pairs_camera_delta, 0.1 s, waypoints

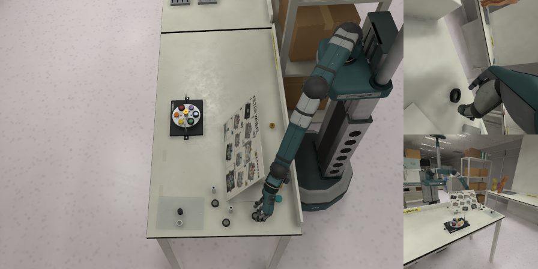R 240 341 1676, -47 48 74, 4 85 -52, 28, tips 15 17 124, 15 77 126, 6 44 74. Base. Camera 2565, -6 -52 -85

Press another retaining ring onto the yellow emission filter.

position x=+2 y=+16 z=+22 rotation rx=-0.2 ry=-0.2 rz=-0.1 grip=-1 thumb thumb_x=+0 thumb_y=+0 thumb_z=+0 index index_x=+0 index_y=+0 index_z=+0 middle middle_x=+0 middle_y=+0 middle_z=+0 | base forward=+0 left=+0 turn_left=+0.0
